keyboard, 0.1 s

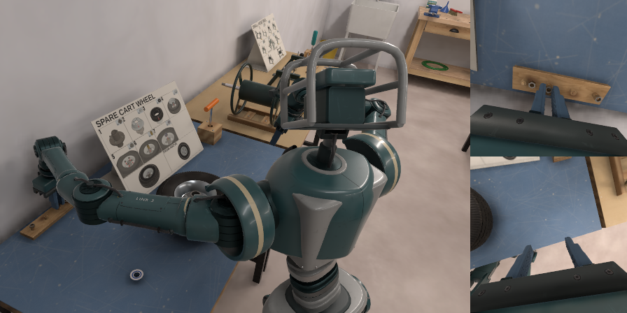R 210 637 1083, -19 95 24, 45 -14 88, 64. L -473 808 853, -6 100 3, -40 0 -92, 12. Base. Camera 844, 6 56 83, 100 -10 0

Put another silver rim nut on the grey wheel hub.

L> r4 x12
